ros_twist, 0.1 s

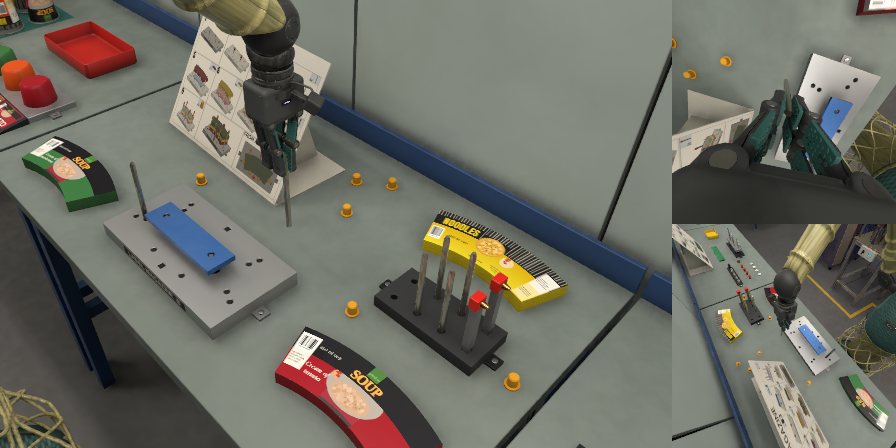R 727 -180 202, 0 0 -100, -98 -18 0, 9. Base. Camera 341 -927 784, 42 63 -65, 83 -55 1

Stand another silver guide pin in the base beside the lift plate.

twist: {linear: {x: -0.130, y: 0.198, z: 0.014}, angular: {x: 0.00, y: 0.00, z: 0.00}}
gripper: {position: 0.000}
cmd_vel: {linear: {x: 0.000, y: 0.000}, angular: {z: 0.00}}
